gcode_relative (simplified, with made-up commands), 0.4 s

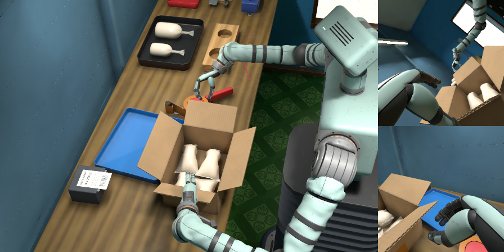R 512 -254 189, -12 70 -71, 98 17 0, 20, tips 13 23 105, 17 55 105, 4 55 105. L 438 219 232, 17 -60 -78, -22 75 -62, 81, tips 13 10 103, 18 -89 104, 3 -89 105. Base. Camera 126 1134 1585, 21 -64 -73, -96 -26 -5

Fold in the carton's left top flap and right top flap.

T1 G91 G1 X0.0 Y32.8 Z-10.4 A0.0 B0.0 C0.0 S20.3
T2 G91 G1 X-1.4 Y-26.4 Z-9.2 A-3.0 B-0.9 C-2.9 S80.6
